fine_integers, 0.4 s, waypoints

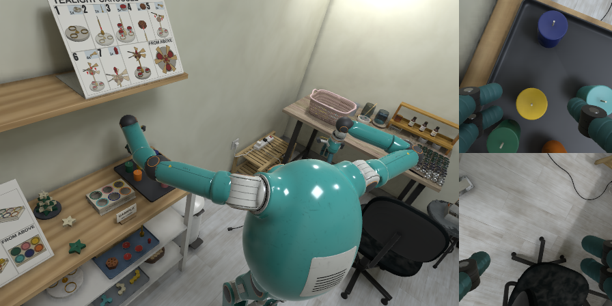R 306 -368 997, 14 -9 -99, 85 -51 16, 84, tips 0 -51 145, 12 50 146, -12 50 146. L 615 468 890, 26 -24 -94, -66 -75 0, 59, tips 0 38 146, 12 -38 146, -12 -38 147. Base. Camera -515 613 1807, 70 -38 -60, -35 -92 17
30582,-36815,99740,26039,14736,1090,8365,0,-5084,14536,1151,4994,14639,-1151,4987,14638,61470,46782,89030,27787,-10453,5068,5933,0,3829,14551,1152,-3818,14639,-1152,-3810,14678,0,0,0

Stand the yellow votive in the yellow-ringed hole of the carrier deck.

30596,-36813,99746,26161,14657,1013,8369,0,-5057,14536,1151,4987,14635,-1152,4994,14634,61499,47414,85630,27793,-10463,5081,5127,0,3297,14552,1151,-3379,14642,-1152,-3370,14680,25,-40,-5
